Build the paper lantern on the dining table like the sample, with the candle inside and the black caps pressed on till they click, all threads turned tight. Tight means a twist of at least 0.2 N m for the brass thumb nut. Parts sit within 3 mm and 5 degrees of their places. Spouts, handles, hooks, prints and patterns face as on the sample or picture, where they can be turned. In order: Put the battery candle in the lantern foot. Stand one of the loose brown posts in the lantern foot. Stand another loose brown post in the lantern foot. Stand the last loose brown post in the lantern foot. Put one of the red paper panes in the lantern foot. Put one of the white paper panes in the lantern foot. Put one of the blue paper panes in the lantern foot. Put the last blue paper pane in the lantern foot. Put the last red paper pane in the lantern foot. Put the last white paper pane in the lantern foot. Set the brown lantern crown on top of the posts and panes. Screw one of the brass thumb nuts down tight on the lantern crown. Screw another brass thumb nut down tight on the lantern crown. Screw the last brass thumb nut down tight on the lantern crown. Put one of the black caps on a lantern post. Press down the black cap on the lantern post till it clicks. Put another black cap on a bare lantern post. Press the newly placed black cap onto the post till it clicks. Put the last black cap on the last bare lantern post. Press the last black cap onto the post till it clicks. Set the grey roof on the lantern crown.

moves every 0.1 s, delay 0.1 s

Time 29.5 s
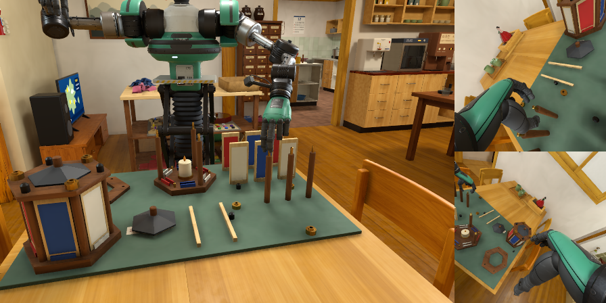C520 R379478497501600500536500407096t515488623i521606624m504606625r487607622l472604602e331479575 L531569457499600500531500595037t515479624i524427625m506427625r490460566l479461560e558508561

L499517500
L500517500
L500514500
L499508500
hold
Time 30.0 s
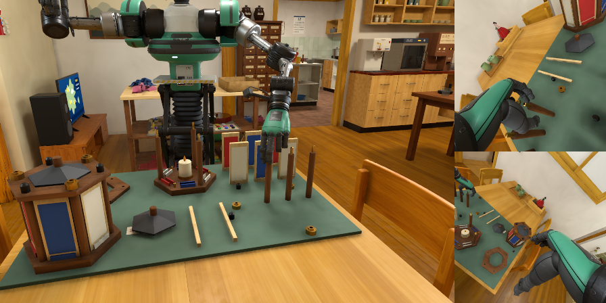C520 R379478497501600500536500407096t515488623i521606624m504606625r487607622l472604602e331479575 L530578457500600501530500595037t515479624i524427625m506427625r490460566l479461560e555512560

hold
Lt501493500i497504500m498505500
Lt501491501i499504501m498506500
Lt501489500i499508499m498509497
Lt501488499i500509498m499509497
Lt502487498i499509498m500508497
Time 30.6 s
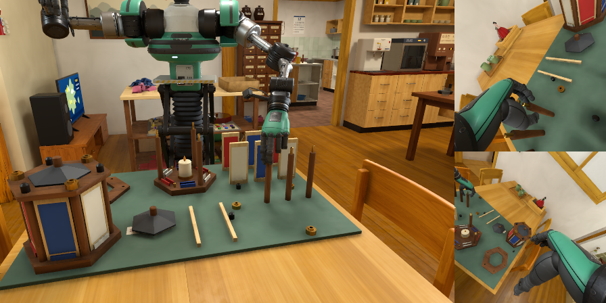C520 R379478497501600500536500407096t515488623i521606624m504606625r487607622l472604602e331479575 L530578457500600500530500595023t516471625i522432626m504434625r490460566l479461560e555512560

Lt502487498i499508498m500507498
Lt502487497i499508498m501507497
Lt501484495i499508497m501508496
Lt500483494
Lt499482494
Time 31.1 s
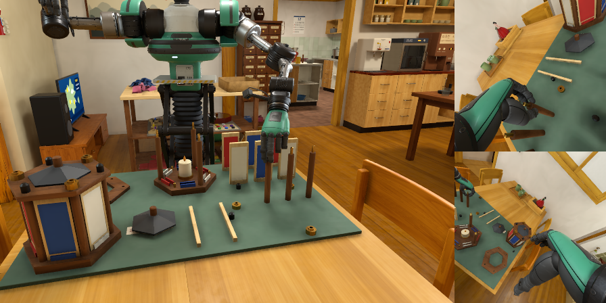C520 R379478497501600500536500407096t515488623i521606624m504606625r487607622l472604602e331479575 L530578457500600500530500595009t518463624i522439624m504440622r490460566l479461560e555512560

hold
hold
L500494500e504494500
L500486500e506492501
L500480500
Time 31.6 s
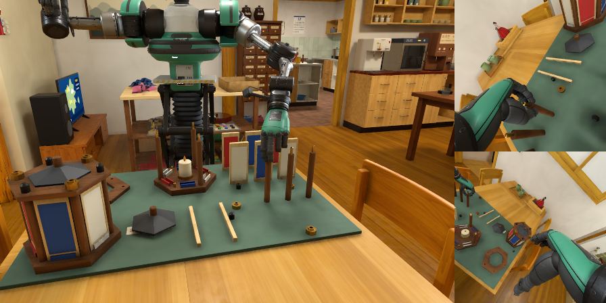C520 R379478497501600500536500407096t515488623i521606624m504606625r487607622l472604602e331479575 L530577457500600501530499595009t517462625i522438624m504439623r490460566l479461560e555511560

L496477500
L483477498
L468479495
L456485492
L451490492
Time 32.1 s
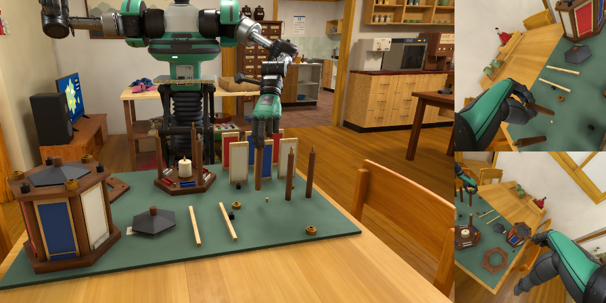C520 R379478497501600500536500407096t515488623i521606624m504606625r487607622l472604602e331479575 L521565456500600500530500595009t517462625i522438624m504439623r490460566l479461560e556508559

L448493494
L448495497
L448495502e481501488
L449495507e484500490
L450494512
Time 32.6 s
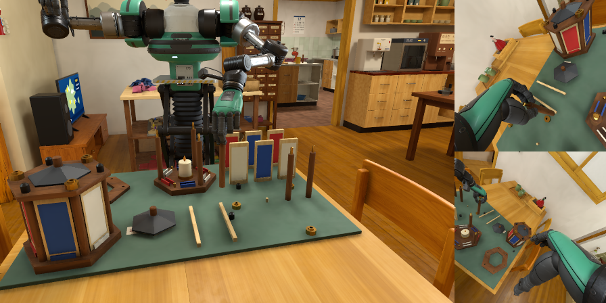C520 R379478497501600500536500407096t515488623i521606624m504606625r487607622l472604602e331479575 L494562455500600501530499595009t517462625i522438624m504439623r490460566l479461560e545509551

L451495517
L453495522
L455496526
L459498527
L462502526
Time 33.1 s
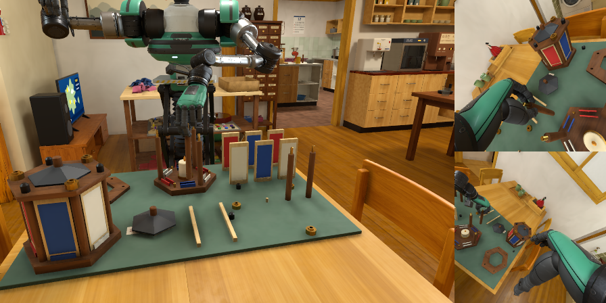C520 R379478497501600500536500407096t515488623i521606624m504606625r487607622l472604602e331479575 L469560466500600500530500595009t517462625i522438624m504439623r490460566l479461560e538512548

L470508520500501500500
L479514514
L489515508
L496512503e498502501
L500507501
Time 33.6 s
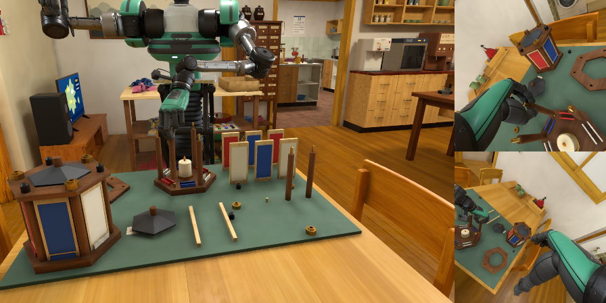C520 R379478497501600500536500407096t515488623i521606624m504606625r487607622l472604602e331479575 L457565474500600500531500595009t517462625i522438624m504439623r490460566l479461560e533516549

hold
hold
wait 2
L500501500
L499503500500499499500
L499504500501499498500
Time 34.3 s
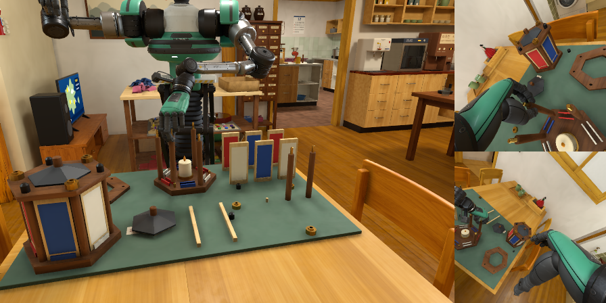C520 R379478497501600500536500407096t515488623i521606624m504606625r487607622l472604602e331479575 L457567474500600501531500595009t517462625i522438624m504439623r490460566l479461560e533516549

L500504500
L500504500
L500505501
L500505501
L500505500
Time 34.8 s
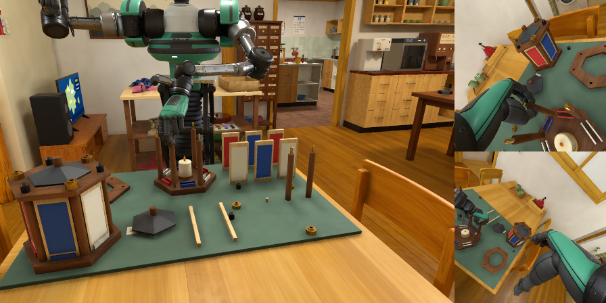C520 R379478497501600500536500407096t515488623i521606624m504606625r487607622l472604602e331479575 L457570474502600501530498595009t517462625i522438624m504439623r490460566l479461560e532517548

L500505500
L500504500
L500504500
L500504500
L500503500
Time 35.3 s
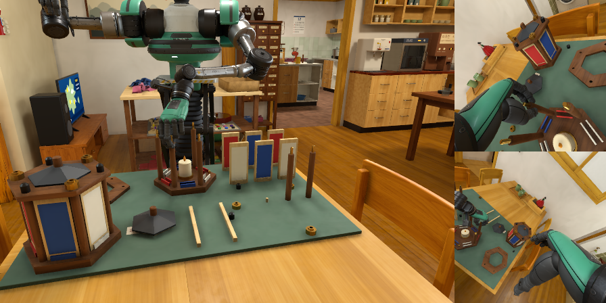C520 R379478497501600500536500407096t515488623i521606624m504606625r487607622l472604602e331479575 L457572474502600501530498595009t517462625i522438624m504439623r490460566l479461560e531518549

L500501500
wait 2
Lt500491497i500504499m500504498
Lt500499500i500501500m500501500
L500499500t500501500i500499500m500499500
Lt500502500i500498500m500498500
Lt500502500i500498500m500497500
L500499500t500502500i500497500m500497500
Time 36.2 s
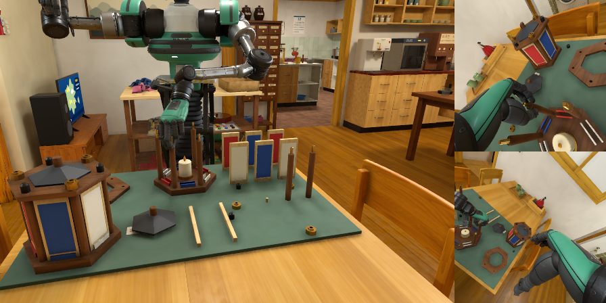C520 R379478497501600500536500407096t515488623i521606624m504606625r487607622l472604602e331479575 L457573474502600501530498595013t517465625i522436624m504437623r490460566l479461560e531518549

L500493500t499512499i500490500m501490501
L500485500t498514500i501489501m501489502
L500480500i501492501m502492502
L501478500t499506500i501498501m501498501
L507476499i501502500m501502500
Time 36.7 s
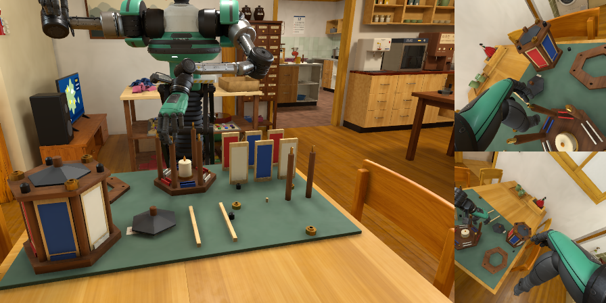C520 R379478497501600500536500407096t515488623i521606624m504606625r487607622l472604602e331479575 L457566474502600501530498595038t516478625i523425625m505425625r490460566l479461560e532516548

L517476498
L532482496e524488504
L547491494
L555497492m500500501
L556500493
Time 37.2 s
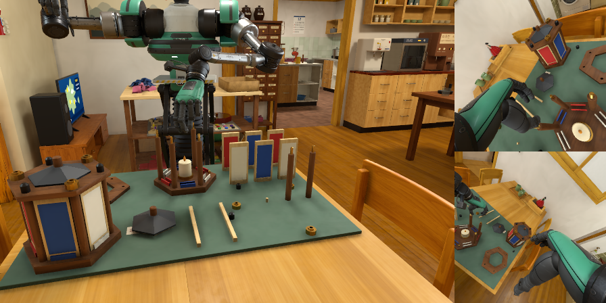C520 R379478497501600500536500407096t515488623i521606624m504606625r487607622l472604602e331479575 L472558472502600501530498595037t515480625i524427625m506427625r490460566l479461560e542511550

L556502493
L555503493500500501500
L555502493e525490516
L555502493
L555502493499501500500
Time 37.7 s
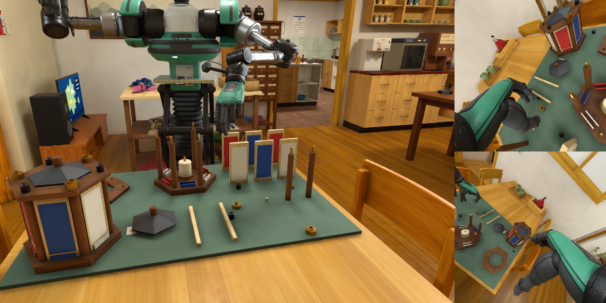C520 R379479497501600500536500407096t515488623i521606624m504606625r487607622l472604602e331479575 L502559468501600501530499595037t515480625i524427625m506427626r490460566l479461560e556508559

L555502493
L556503493
L555503493
L553504493500500501500
L549506494
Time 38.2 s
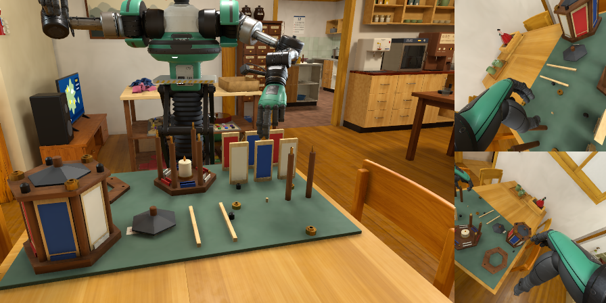C520 R379478497501600500536500407096t515488623i521606624m504606625r487607622l472604602e331479575 L531561463500600500531500595037t515480625i524427625m506427626r490460566l479461560e564505566

L541511495
L530516496
L516516498
L505513500
L500508500
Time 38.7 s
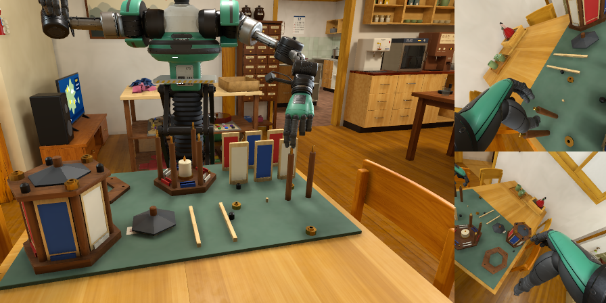C520 R379478497501600500536500407096t515488623i521606624m504606625r487607622l472604602e331479575 L547567461500600500531500595037t515480625i524427625m506427626r490460566l479461560e564506566

hold
L500500500
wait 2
L500505500
L500511500499499500500e499500499
L500516500
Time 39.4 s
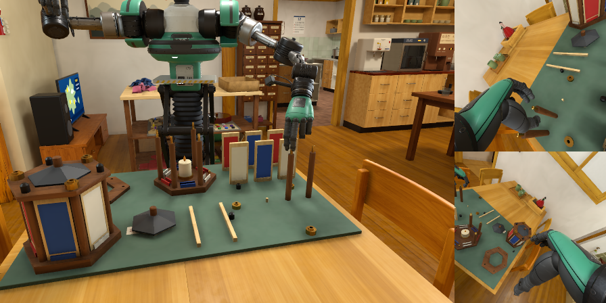C520 R379478497501600500536500407096t515488623i521606624m504606625r487607622l472604602e331479575 L547569461500600500531500595037t515480625i524427625m506427626r490460566l479461560e563507566

L501516500
L499517500500500501500
L499513500
L500508500
hold
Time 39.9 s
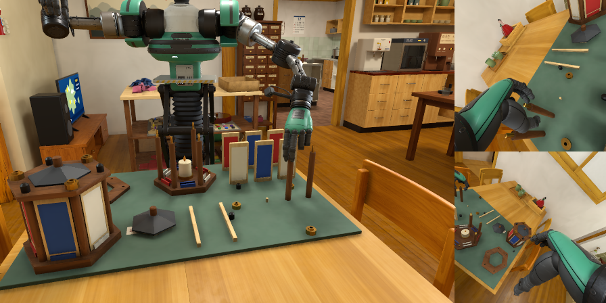C520 R379478497501600500536500407096t515488623i521606624m504606625r487607622l472604602e331479575 L547578461499600499530501595037t515480625i524427625m506427626r490460566l479461560e561509565

hold
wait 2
Lt501492500i498504501m498506500
Lt500488500i499504501m498507499
Lt500488499i499508498m498509497
Lt501487499i500509498m499509497
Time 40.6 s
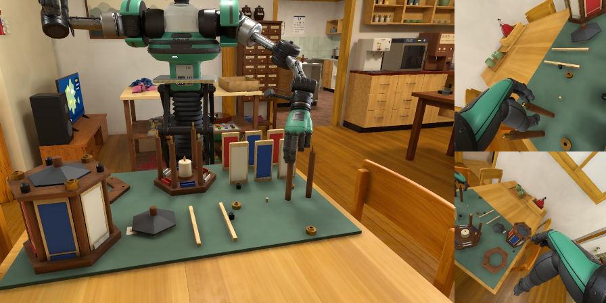C520 R379478497501600500536500407096t515488623i521606624m504606625r487607622l472604602e331479575 L547578461499600499530501595028t516473625i522430626m504432626r490460566l479461560e560509565

Lt502487498i499509498m500508497
Lt502487498i499507499m501508497
Lt502485496i499508498m501508496
Lt501483495i499509497
Lt499482494
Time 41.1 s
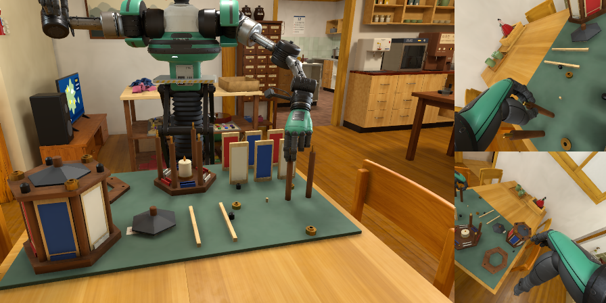C520 R379478497501600500536500407096t515488623i521606624m504606625r487607622l472604602e331479575 L547578461499600499530501595009t518463625i522438624m504439623r490460566l479461560e560509565

hold
hold
L500493500
L500485500
L500477500
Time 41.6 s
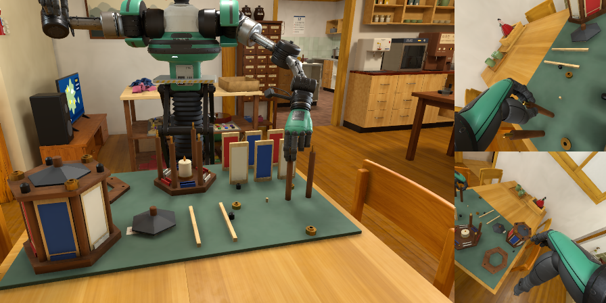C520 R379478497501600500536500407096t515488623i521606624m504606625r487607622l472604602e331479575 L547578461499600499530501595008t517462625i522438624m504439623r490460566l479461560e561509565

L500472501
L499462501
L498453502
L496447503
L494446504
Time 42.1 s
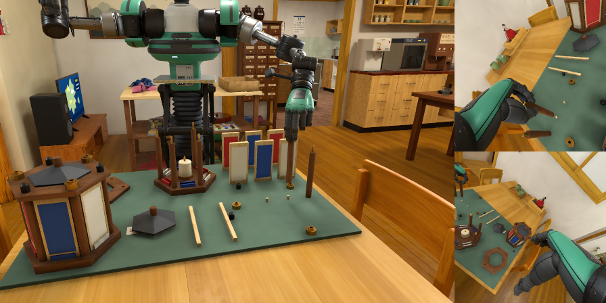C520 R379478497501600500536500407096t515488623i521606624m504606625r487607622l472604602e331479575 L547560461499600499530501595008t517462625i522438624m504439623r490460566l479461560e565503567

L489445506
L484447509e507483502
L475455513e507484504
L466466518
L457484522
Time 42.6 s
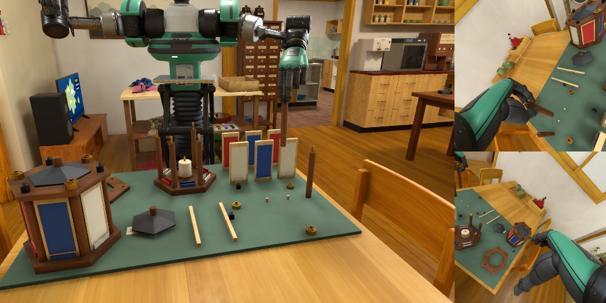C520 R379478497501600500536500407096t515488623i521606624m504606625r487607622l472604602e331479575 L540533465500600499530501595008t517462625i522438624m504439623r490460566l479461560e570494569

L454499524
L452509525
L452512525
L451513524
L451513524
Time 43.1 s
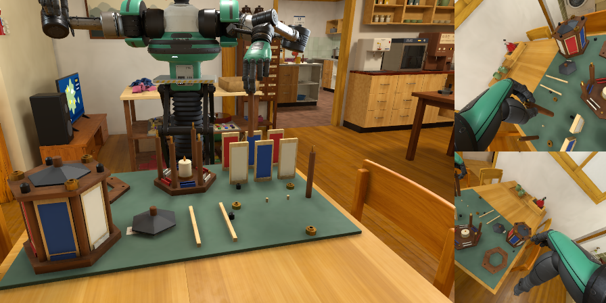C520 R379478497501600500536500407096t515488623i521606624m504606625r487607622l472604602e331479575 L515532478499600499530501595008t517462625i522438624m504439623r490460566l479461560e571495571

L452513524e492508491
L452513525
L452513525
L451513525
L452513525
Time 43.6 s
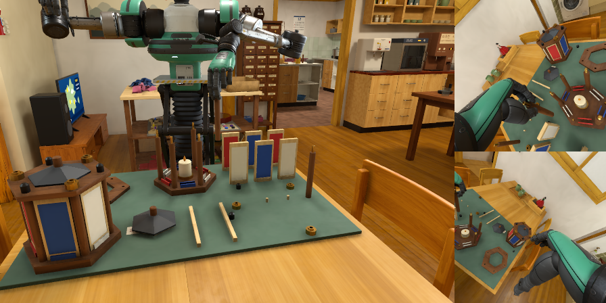C520 R379478497501600500536500407096t515488623i521606624m504606625r487607622l472604602e331479575 L490539492499600500530501595008t517462625i522438624m504439623r490460566l479461560e566501566

L452513525
L451513525
L451513525e471515481
L452515525
L454518524
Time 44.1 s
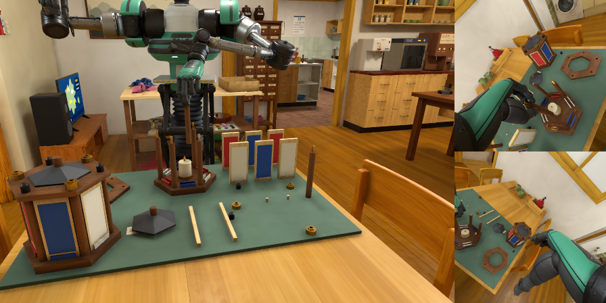C520 R379478497501600500536500407096t515488623i521606624m504606625r487607622l472604602e331479575 L464546505499600500530500595008t517462625i522438624m504439623r490460566l479461560e553510557

L459525522
L465530519
L477532513
L487531508
L495524504
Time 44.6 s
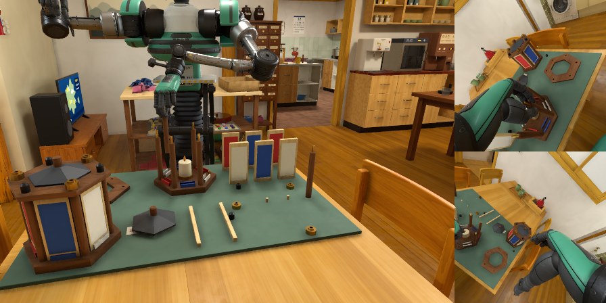C520 R379478497501600500536500407096t515488623i521606624m504606625r487607622l472604602e331479575 L444559516499600500530500595008t517462625i522438624m504439623r490460566l479461560e537520553

L499516501e500502502
L501508500
hold
hold
hold
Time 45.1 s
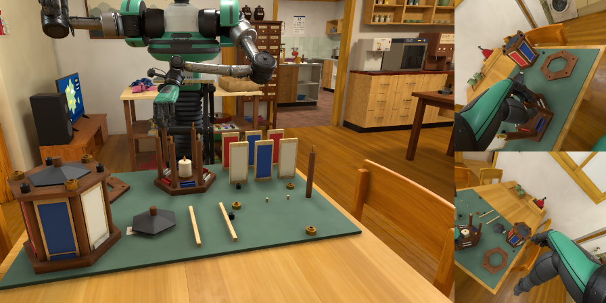C520 R379478497501600500536500407096t515488623i521606624m504606625r487607622l472604602e331479575 L443567517499600500530500595008t517462625i522438624m504439623r490460566l479461560e536522555

hold
L504500496
L508500492
L511499489
L512499488501501500500
L511501489
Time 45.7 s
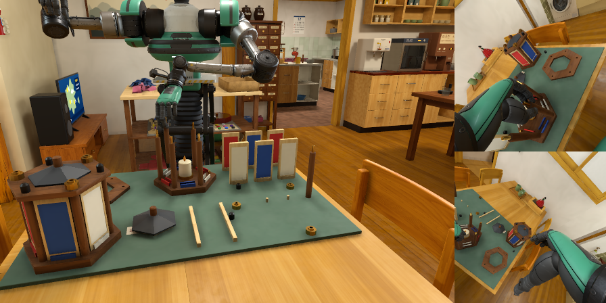C520 R379478497501600500536500407096t515488623i521606624m504606625r487607622l472604602e331479575 L446567513499600500531500595008t517462625i522438624m504439623r490460566l479461560e539521555

L508503492
L504502496
hold
hold
L500500500
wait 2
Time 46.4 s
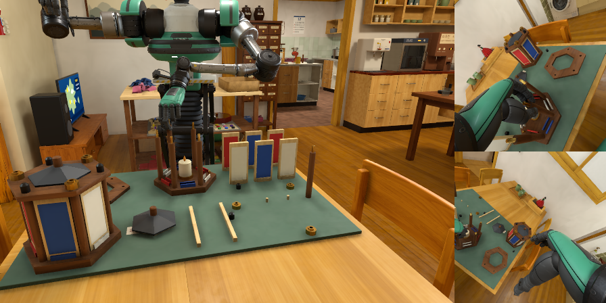C520 R379478497501600500536500407096t515488623i521606624m504606625r487607622l472604602e331479575 L449568510499600501531500595008t517462625i522438624m504439623r490460566l479461560e541520555

L500501501
L500503501
L500504501
L500505500500499500500
L500505500
L500505500
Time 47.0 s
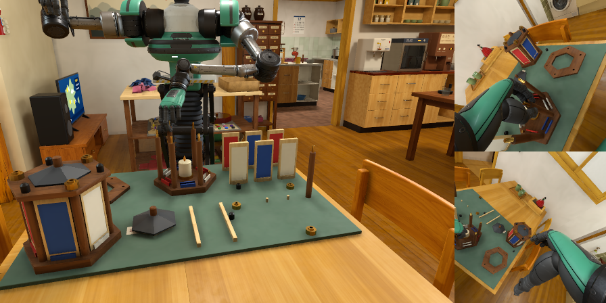C520 R379478497501600500536500407096t515488623i521606624m504606625r487607622l472604602e331479575 L449569510499600501531500595008t517462625i522438624m504439623r490460566l479461560e541520556

L500505500
L500505500
L500505500
L500505500
L500503501
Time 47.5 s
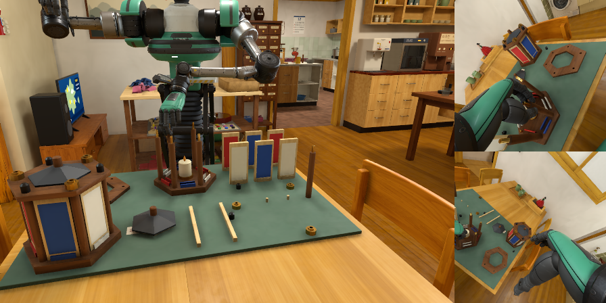C520 R379478497501600500536500407096t515488623i521606624m504606625r487607622l472604602e331479575 L449572510499600501530499595008t517462625i522438624m504439623r490460566l479461560e540522557

hold
L501501500
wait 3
Lt500491497i499504498m500504498
L500500501t500501500i500501500m500501500
Li500499500m500499500
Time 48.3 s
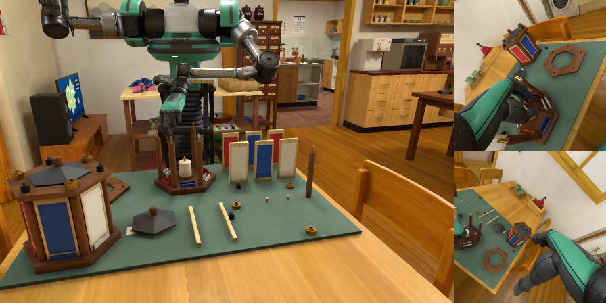C520 R379478497501600500536500407096t515488623i521606624m504606625r487607622l472604602e331479575 L449573510499600501530500595008t517462625i522437624m504439623r490460566l479461560e540522557

L500500500t500502500i500499500m500498500
Lt500501500i500498500m500497500
L500499500t500502500i500497500m500497500
L500493500t499512499i500490500m501490501
L500486500t498515500i501488501m502488502
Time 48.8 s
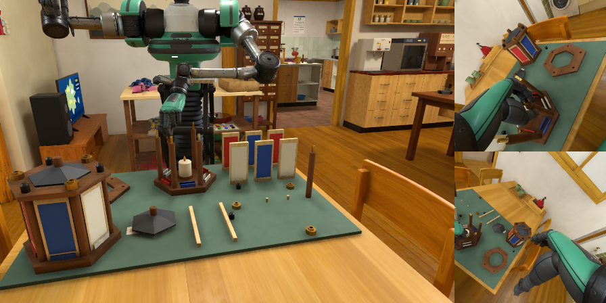C520 R379478497501600500536500407096t515488623i521606624m504606625r487607622l472604602e331479575 L449573511499600501530499595014t518465625i522435624m503436623r490460566l479461560e540522557

L500480500i501492501m502491502
L501477499t499506500i501498501m502497501e503491494
L505476497i501502500m501501500e506489494
L513476494500499500500i501503500m501503500e511488498
L529482489500498500500m500502500e522487506
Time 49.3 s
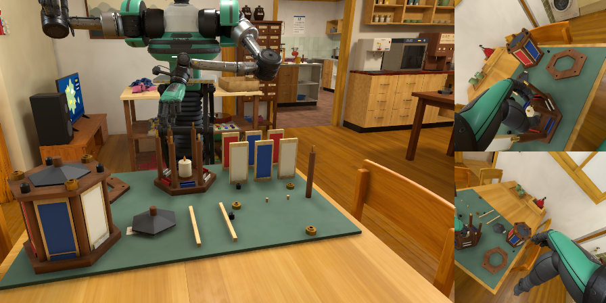C520 R379478497501600500536500407096t515488623i521606624m504606625r487607622l472604602e331479575 L450563510499600501530500595039t516479625i523425625m506425625r490460566l479461560e542518555

L543489484500498500500e531485513
L550496481500497500500e534485517
L552499481500497500500e532485519
L552501481500497500500e529485520
L551501480500497500500e526485520
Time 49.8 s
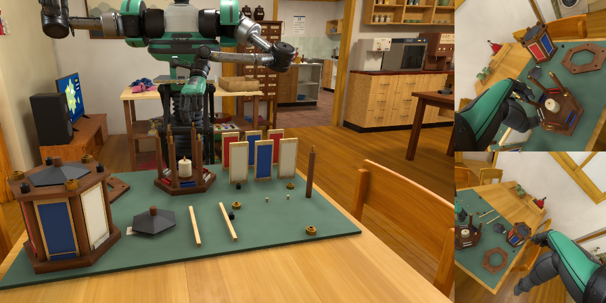C520 R379478497501600500536500407096t515488623i521606624m504606625r487607622l472604602e331479575 L471558502499600500526500597037t516479625i524427625m506427625r490460566l479461560e557511561

L551501480500496500500e522485519
L551501480500496500500
L551501481500496500500
L552501481500496499500
L551501481500497499500
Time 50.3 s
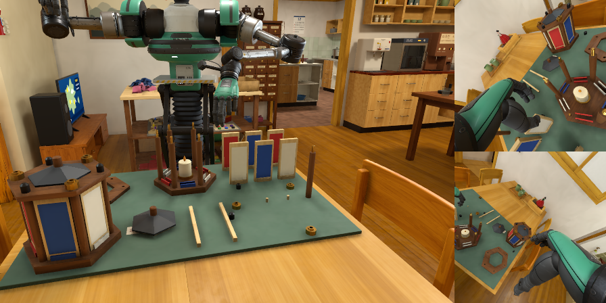C520 R379478497501600500536500407096t515488623i521606624m504606625r487607622l472604602e331479575 L498559491498600501520500598037t516479625i524427625m506427625r490460566l479461560e568503571

L551501480499497500500
L551501480499496500500
L551501481500496500500
L551501481500496500500
L551501481500496500500e502493500
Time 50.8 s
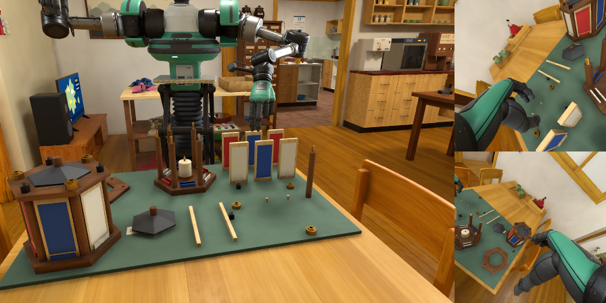C520 R379478497501600500536500407096t515488623i521606624m504606625r487607622l472604602e331479575 L525560480499600500513500599037t516479625i524427625m506427625r490460566l479461560e573499577

L550501481500497500500
L550501481500497500500
L548504482499497499500
L545506483499497499500
L537511486
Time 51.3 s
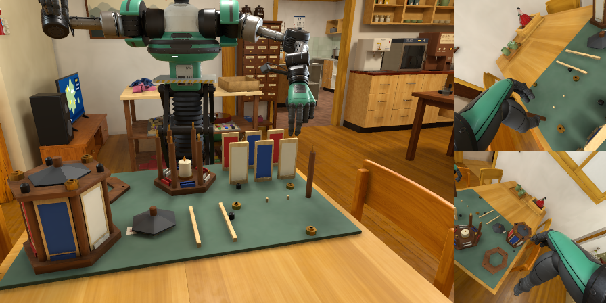C520 R379478497501600500536500407096t515488623i521606624m504606625r487607622l472604602e331479575 L552561470499600500507500600037t516479625i524427625m506427625r490460566l479461560e572497575

L527515490500499500500
L514516495500499500500
L505513498
L501508500
hold
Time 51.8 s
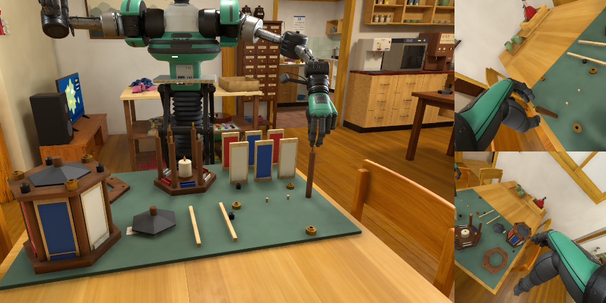C520 R379478497501600500536500407096t515488623i521606624m504606625r487607622l472604602e331479575 L564568465499600500505500600037t516479625i524427625m506427625r490460566l479461560e569501571

hold
hold
L500505500
L499511500
L499516500500499499500
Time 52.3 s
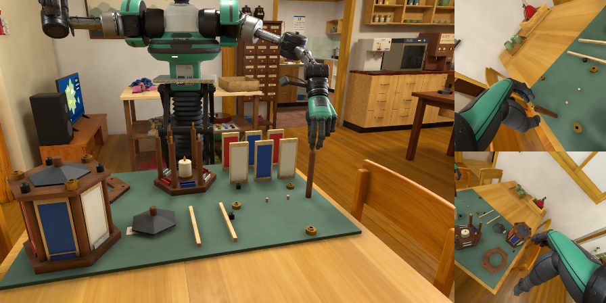C520 R379478497501600500536500407096t515488623i521606624m504606625r487607622l472604602e331479575 L564570465499600500505500600037t516479625i524427625m506427625r490460566l479461560e569501571

L499517500
L499516500
L500514500
L500508500
hold
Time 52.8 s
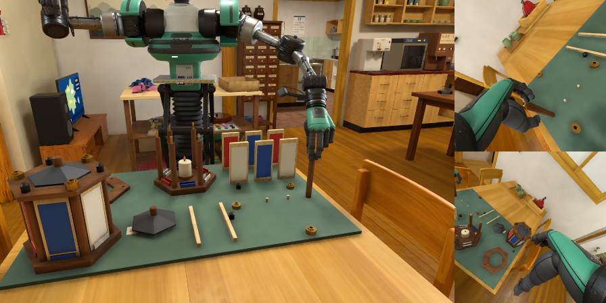C520 R379478497501600500536500407096t515488623i521606624m504606625r487607622l472604602e331479575 L564578465500600500504500600037t516479625i524427625m506427625r490460566l479461560e566505569

hold
Lt500492500i497505501m498505501
Lt500488500i499504501m498506500
Lt500487499i499509498m498509497
Lt501487498i500509498m499509497
Lt502486498i499509498m500509497
